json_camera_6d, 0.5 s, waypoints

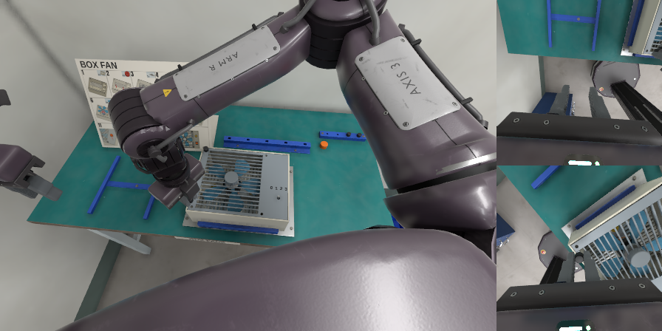R -150 83 535, 0 53 85, 58 -69 43, 14. L -377 49 386, -1 53 85, 99 10 -5, 33. Base. Camera 650, 0 -53 -85
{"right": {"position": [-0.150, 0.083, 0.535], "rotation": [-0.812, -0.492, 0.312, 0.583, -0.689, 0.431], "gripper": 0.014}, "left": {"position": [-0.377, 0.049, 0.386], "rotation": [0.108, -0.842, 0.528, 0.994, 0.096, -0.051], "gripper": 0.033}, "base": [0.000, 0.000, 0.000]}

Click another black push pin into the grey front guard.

{"right": {"position": [-0.155, 0.094, 0.547], "rotation": [-0.812, -0.495, 0.308, 0.583, -0.686, 0.435], "gripper": 0.000}, "left": {"position": [-0.376, 0.048, 0.386], "rotation": [0.108, -0.842, 0.529, 0.994, 0.097, -0.050], "gripper": 0.033}, "base": [0.000, 0.000, 0.000]}
